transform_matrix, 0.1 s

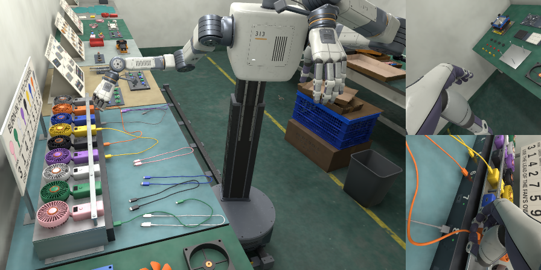R -3 -713 96, -8 -46 -88, 100 -2 -8, 0, tips 17 38 106, 20 49 108, 7 45 63, -10 43 56, -22 41 51. L 606 -14 498, 0 0 -100, -100 0 0, 96, tips 15 12 123, 21 -106 124, 4 -106 125, -13 -107 122, -28 -104 102. Base. Camera 1285 -321 791, -84 6 -54, 4 100 5
right matrix: -0.023 0.997 -0.080 -0.003 0.886 -0.017 -0.464 -0.713 -0.463 -0.081 -0.882 0.096; gripper: 0.000; thumb: 0.017 0.038 0.106; index: 0.020 0.049 0.108; middle: 0.007 0.045 0.063; ring: -0.010 0.043 0.056; little: -0.022 0.041 0.051
left matrix: 0.001 -1.000 -0.001 0.606 -1.000 -0.001 -0.002 -0.014 0.002 0.001 -1.000 0.498; gripper: 0.096; thumb: 0.015 0.012 0.123; index: 0.021 -0.106 0.124; middle: 0.004 -0.106 0.125; ring: -0.013 -0.107 0.122; little: -0.028 -0.104 0.102
base: 0.000 0.000 0.000

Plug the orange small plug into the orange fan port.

right matrix: -0.009 0.999 -0.053 -0.003 0.891 -0.016 -0.453 -0.718 -0.453 -0.051 -0.890 0.096; thumb: 0.019 0.049 0.101; index: 0.021 0.040 0.101; ring: -0.011 0.043 0.057
left matrix: 0.001 -1.000 -0.001 0.607 -1.000 -0.001 0.000 -0.015 0.000 0.001 -1.000 0.497
